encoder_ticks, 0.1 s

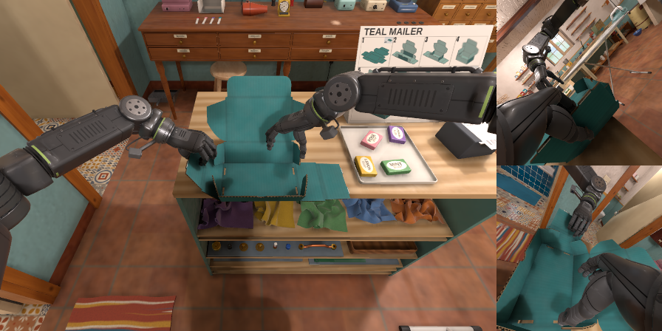R joints 104 39 -117 95 116 -39 -23, 537 -95 949, -6 -1 -100, 42 91 -4, 71, tips 13 -3 104, 17 81 105, 3 81 105, -11 82 102, -23 82 89. L joints 68 42 -78 76 132 -66 -86, 529 112 906, -1 -34 -94, 19 92 -34, 0, tips 14 -20 107, 17 -32 93, 5 -30 89, -11 -54 102, -24 -56 92. Torso joints 710. Base. Head 0 50. Camera 131 0 1375, 64 0 -77, 0 -100 0
3229,2496,719,3125,3366,1603,1792,71,13,-3,104,17,81,105,3,81,105,-11,82,102,-23,82,89,2825,2525,1156,2911,3550,1302,1069,0,14,-20,107,17,-32,93,5,-30,89,-11,-54,102,-24,-56,92,710,0,0,2048,2047,2617

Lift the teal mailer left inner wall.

3278,2483,661,3193,3267,1684,1933,71,13,-3,104,17,80,105,4,81,105,-11,82,102,-23,82,89,2831,2515,1158,2876,3553,1255,1042,0,15,-39,103,17,-27,90,6,-22,80,-11,-55,103,-23,-56,92,710,0,0,2048,2047,2617
